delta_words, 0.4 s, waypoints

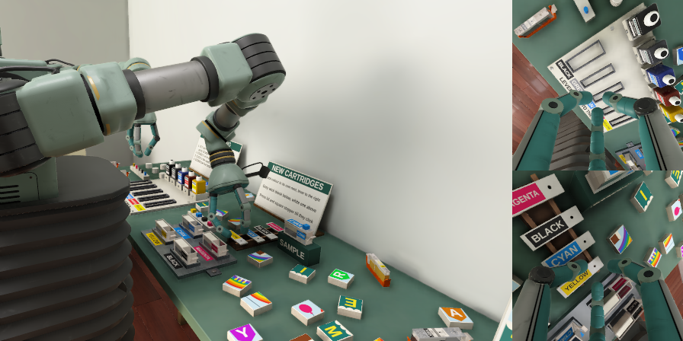R -22 346 771, 28 87 -42, -47 -25 -84, 32, tips 0 -24 146, 21 12 147, -21 12 146. L -346 261 1131, 0 100 0, 83 0 55, 17, tips 0 16 147, 14 -8 147, -14 -9 146. Base. Camera 390, 1 26 97, 100 -5 0

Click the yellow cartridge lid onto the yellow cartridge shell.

R right 3 down 17 near 5 tipaway 0 open 1t500499501i500500500m500500501 L right 0 open 1t500500500i500500500m500500500 B500500500
